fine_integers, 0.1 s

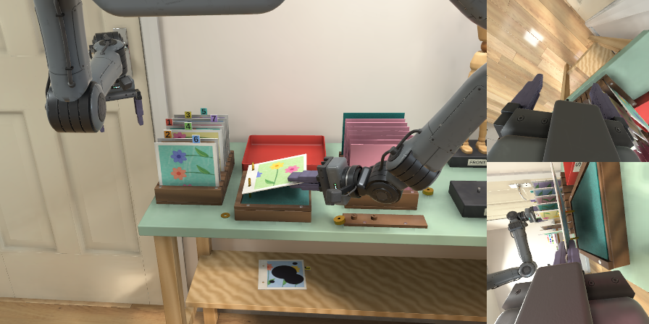R 205 -145 90, 41 89 -21, 0 -23 -97, 6. L 410 333 147, 0 0 -100, 50 -87 0, 94. Base. Camera -773 -166 599, 90 13 -43, 12 -99 -4
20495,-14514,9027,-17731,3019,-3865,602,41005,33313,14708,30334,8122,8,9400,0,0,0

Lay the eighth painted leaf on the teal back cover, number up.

20492,-14529,7542,-17738,3018,-3871,0,41013,33319,14683,30332,8122,6,9400,-1,1,0
